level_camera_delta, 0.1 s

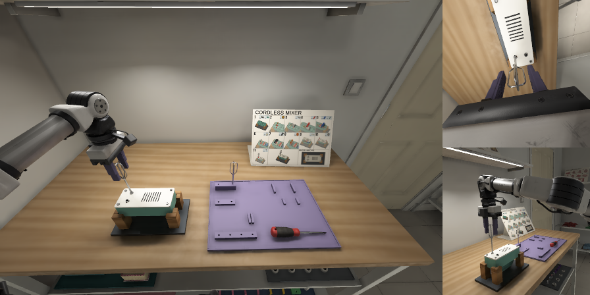R -328 388 391, 0 100 -2, 1 -2 -100, 46. Base. Camera 629, 0 60 80, 100 0 0

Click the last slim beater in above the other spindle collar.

R516495501500500500500
